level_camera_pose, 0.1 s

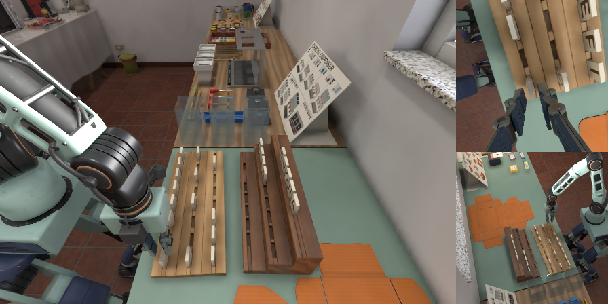R -162 485 204, 1 100 0, 100 -1 3, 22. Base. Camera 580, -1 69 73, 100 2 0
R459621301501600500600499503022 B500500500

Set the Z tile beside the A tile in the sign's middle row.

R459622301500600499600500503022
